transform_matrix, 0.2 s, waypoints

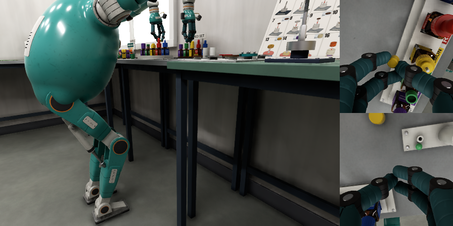R 506 -198 965, -1 0 -100, -8 -100 0, 0, tips 0 -7 145, 12 4 146, -12 4 146. L 443 4 979, 13 -6 -99, -96 -26 -11, 0, tips 0 7 143, 12 -15 148, -12 2 142. Base. Camera -270 -1100 883, 56 78 -28, 81 -58 -2
right matrix: 0.996 -0.084 -0.006 0.506 -0.084 -0.996 0.000 -0.198 -0.006 0.001 -1.000 0.965; gripper: 0.000; thumb: 0.000 -0.007 0.145; index: 0.012 0.004 0.146; middle: -0.012 0.004 0.146
left matrix: 0.255 -0.959 0.126 0.443 -0.963 -0.263 -0.056 0.004 0.087 -0.107 -0.990 0.979; gripper: 0.000; thumb: 0.000 0.007 0.143; index: 0.012 -0.015 0.148; middle: -0.012 0.002 0.142
base: 0.000 0.000 0.000

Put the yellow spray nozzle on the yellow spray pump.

right matrix: 0.929 -0.371 0.000 0.521 -0.371 -0.929 0.002 -0.233 -0.001 -0.002 -1.000 0.920; gripper: 0.017; thumb: 0.000 -0.018 0.146; index: 0.012 0.017 0.147; middle: -0.012 0.017 0.147
left matrix: 0.255 -0.960 0.119 0.399 -0.963 -0.263 -0.053 0.004 0.083 -0.101 -0.991 1.008; thumb: 0.000 -0.014 0.131; index: 0.012 0.014 0.134; middle: -0.012 0.012 0.136
